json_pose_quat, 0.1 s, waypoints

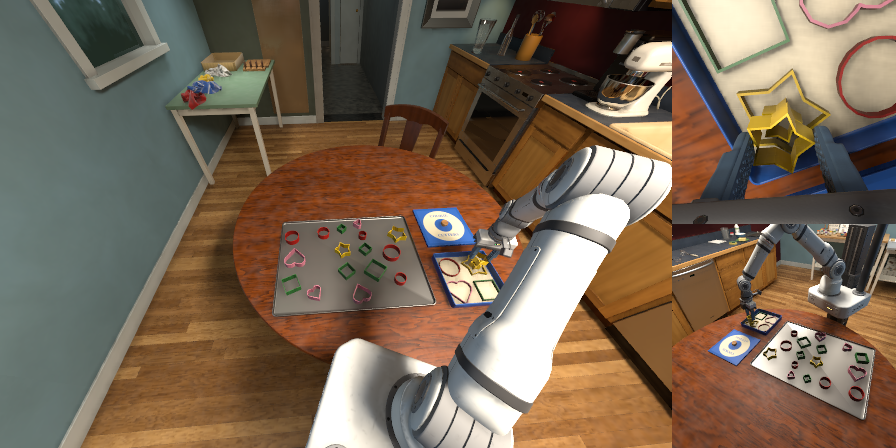R 602 -178 820, 0 -1 -100, -9 100 -1, 47. Base. Camera -2 176 1517, 62 22 -75, 33 -94 0
{"arm": {"position": [0.602, -0.178, 0.820], "rotation": [0.001, 0.047, -0.999, 0.005], "gripper": 0.047}, "base": [0.000, 0.000, 0.000]}

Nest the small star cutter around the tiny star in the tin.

{"arm": {"position": [0.602, -0.178, 0.817], "rotation": [0.001, 0.042, -0.999, 0.005], "gripper": 0.044}}
